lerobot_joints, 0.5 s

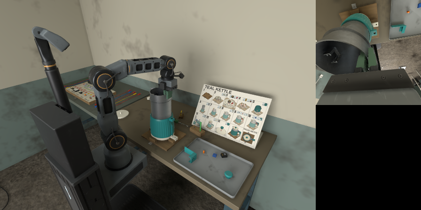R joints 20 -6 101 0 85 -15, 385 -116 312, 1 1 -100, -9 -100 -1, 5. Torso joints 395. Base. Camera -334 -654 736, 67 57 -47, 63 -78 -6
{"j1.pos": 19.9, "j2.pos": -5.6, "j3.pos": 100.9, "j4.pos": 0.4, "j5.pos": 84.6, "j6.pos": -14.6, "grip.pos": 6, "t1.pos": 395.4, "forward.pos": 0.0, "left.pos": 0.0, "turn_left.pos": 0.0}

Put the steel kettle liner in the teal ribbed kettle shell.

{"j1.pos": 20.2, "j2.pos": -4.0, "j3.pos": 112.7, "j4.pos": 0.9, "j5.pos": 71.4, "j6.pos": -15.2, "grip.pos": 0, "t1.pos": 395.5, "forward.pos": 0.0, "left.pos": 0.0, "turn_left.pos": 0.0}
